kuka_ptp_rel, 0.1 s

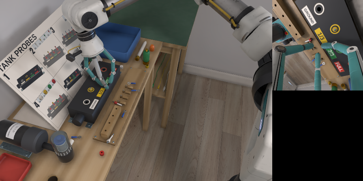R joints 116 30 -109 94 117 -88 112, 580 -122 95, -24 -2 -97, 58 -80 -13, 23, tips 0 -18 200, 15 9 200, -15 9 200. Torso joints 260. Base. Camera 204 397 741, 29 -61 -73, -90 -44 1

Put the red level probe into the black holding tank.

PTP_REL {A1 -0.84, A2 -0.41, A3 -0.01, A4 -0.44, A5 0.23, A6 -0.10, A7 -0.42}
